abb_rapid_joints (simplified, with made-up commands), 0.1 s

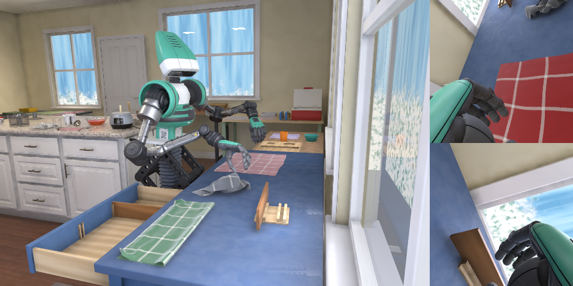R joints -6 39 7 124 9 -58 -2, 491 -390 960, 36 -48 -80, 93 25 27, 32, tips 15 23 124, 20 70 125, 4 71 125, -12 71 121, -28 73 109. L joints 22 57 -20 119 75 -71 -20, 427 202 959, 0 1 -100, -57 82 0, 32, tips 15 -23 124, 21 -70 125, 4 -70 125, -13 -71 122, -28 -73 110. Torso joints 307. Base. Camera 813 -1618 1329, -32 92 -20, 95 32 -3
T_ROB_R: MoveAbsJ [-6.4,38.7,7.1,124.0,8.9,-57.8,-1.5], v10, fine, tool0;
T_ROB_R: g_MoveTo 32.0;
T_ROB_R: Set_thumb [15.0,23.4,124.2];
T_ROB_R: Set_index [20.4,70.1,124.9];
T_ROB_R: Set_middle [4.4,70.7,124.9];
T_ROB_R: Set_ring [-12.4,71.2,121.4];
T_ROB_R: Set_little [-27.7,72.6,109.2];
T_ROB_L: MoveAbsJ [21.9,57.3,-19.8,118.8,74.9,-70.8,-19.8], v10, fine, tool0;
T_ROB_L: g_MoveTo 32.4;
T_ROB_L: Set_thumb [14.9,-22.9,124.4];
T_ROB_L: Set_index [21.4,-70.3,125.4];
T_ROB_L: Set_middle [4.3,-70.4,125.3];
T_ROB_L: Set_ring [-12.9,-70.6,121.8];
T_ROB_L: Set_little [-28.0,-73.1,109.6];
Set_torso [307.0];
Set_base [0.0,0.0,0.0];

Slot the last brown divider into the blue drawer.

T_ROB_R: MoveAbsJ [-5.6,39.3,7.4,123.0,10.9,-57.9,-1.9], v40, fine, tool0;
T_ROB_R: g_MoveTo 32.4;
T_ROB_R: Set_thumb [15.2,23.4,124.0];
T_ROB_R: Set_index [20.4,70.7,125.0];
T_ROB_R: Set_ring [-12.4,71.5,121.4];
T_ROB_R: Set_little [-27.6,72.7,109.2];
T_ROB_L: g_MoveTo 32.9;
T_ROB_L: Set_thumb [14.8,-22.6,124.2];
T_ROB_L: Set_index [21.8,-70.8,125.5];
T_ROB_L: Set_middle [4.3,-70.3,125.8];
T_ROB_L: Set_little [-27.8,-72.7,109.7];
Set_base [0.2,-0.1,0.0];
